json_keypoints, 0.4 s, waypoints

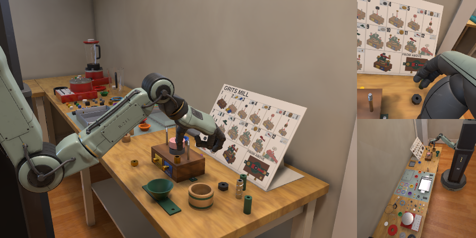R 115 557 938, -30 15 -94, 45 89 0, 89, tips 20 2 148, 31 110 150, 8 110 150, -13 48 80. Base. Camera 815 49 1327, -80 50 -33, 53 85 0
{"arm": {"points": [150.9, 539.5, 1050.9, 90.0, 508.4, 938.1, 139.4, 606.0, 937.6], "thumb": [19.6, 1.7, 148.5], "index": [30.8, 110.0, 150.2], "middle": [7.9, 110.4, 149.6], "ring": [-13.3, 48.5, 79.6]}, "base": [0.0, 0.0, 0.000]}

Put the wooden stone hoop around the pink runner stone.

{"arm": {"points": [254.3, 487.0, 1002.7, 205.1, 439.6, 889.9, 223.0, 547.5, 889.8], "thumb": [19.7, 1.7, 148.5], "index": [30.7, 110.3, 150.2], "middle": [7.8, 110.7, 149.6], "ring": [-13.3, 48.5, 79.7]}}
